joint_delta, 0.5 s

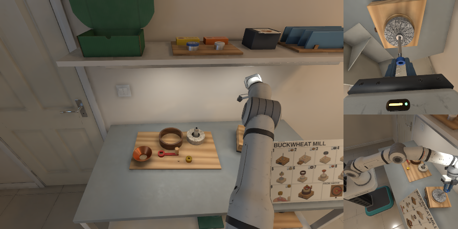R joints 24 58 46 -30 76 -87, 690 -395 238, -17 -46 -87, 94 -33 0, 24. Torso joints 599. Base. Camera 10 147 784, 79 -3 -61, -3 -100 0

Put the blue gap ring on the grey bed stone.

R500521530492457526476 B500500500
